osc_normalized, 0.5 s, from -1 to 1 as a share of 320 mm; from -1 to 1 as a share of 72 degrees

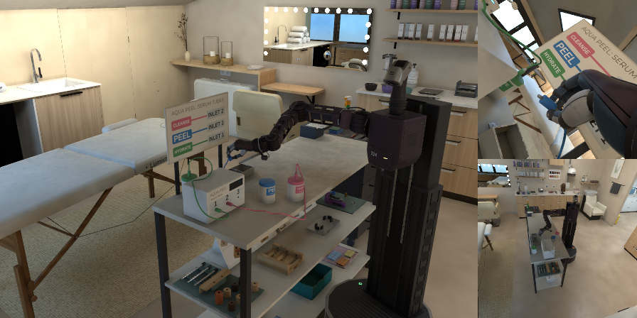R 559 -474 1023, 40 -54 -74, 72 -32 62, 8, tips 13 31 103, 20 53 105, 5 51 104, -9 35 47, -18 35 43. Base. Camera 1526 1109 1713, -50 -79 -35, -84 54 0

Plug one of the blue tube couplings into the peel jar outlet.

[0.000, 0.000, 0.000, 0.000, 0.000, 0.000, 1.00, 0.000, 0.000, 0.000, 0.000, 0.000, 0.000, 0.000, 0.000, 0.000, 0.000, 0.000, 0.000, 0.000, 0.000, 0.000, 0.000, 0.000, 0.000]
